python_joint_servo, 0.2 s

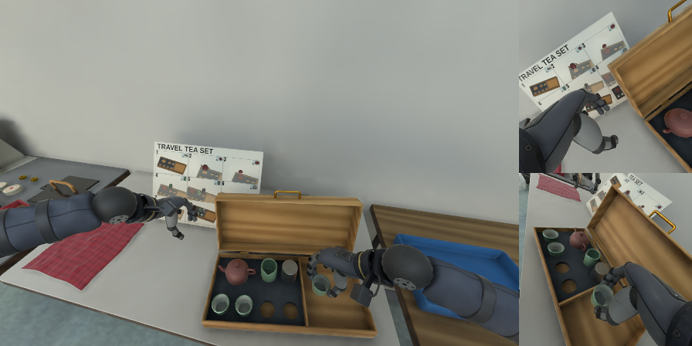R joints 37 64 -56 134 56 -56 30, 388 -143 110, -11 14 -98, 79 62 0, 38, tips 15 20 124, 24 72 125, 6 73 125, -10 43 56, -22 42 51. L joints 90 72 -100 123 60 -48 56, 501 241 172, 0 -18 -98, -99 16 -3, 50, tips 15 -14 124, 24 -79 125, 7 -79 125, -10 -41 66, -21 -39 60. Torso joints 709. Base. Camera 138 4 637, 81 4 -59, 5 -100 0
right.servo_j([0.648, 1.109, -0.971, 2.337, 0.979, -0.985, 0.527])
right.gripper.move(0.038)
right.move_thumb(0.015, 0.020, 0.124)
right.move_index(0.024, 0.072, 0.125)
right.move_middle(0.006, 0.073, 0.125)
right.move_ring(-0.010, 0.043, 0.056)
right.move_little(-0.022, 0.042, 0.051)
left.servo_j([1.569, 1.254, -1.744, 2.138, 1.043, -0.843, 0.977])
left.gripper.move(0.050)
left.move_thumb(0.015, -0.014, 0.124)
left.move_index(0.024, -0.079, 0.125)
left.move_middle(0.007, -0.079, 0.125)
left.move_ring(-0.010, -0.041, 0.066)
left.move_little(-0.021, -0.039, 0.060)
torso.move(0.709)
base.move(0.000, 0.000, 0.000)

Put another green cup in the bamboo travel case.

right.servo_j([0.675, 0.926, -1.018, 2.367, 0.856, -1.130, 0.626])
right.gripper.move(0.023)
right.move_thumb(0.016, 0.033, 0.121)
right.move_index(0.023, 0.065, 0.124)
right.move_middle(0.006, 0.066, 0.123)
right.move_ring(-0.011, 0.043, 0.055)
left.servo_j([1.569, 1.254, -1.745, 2.138, 1.044, -0.841, 0.976])
left.move_index(0.023, -0.079, 0.125)
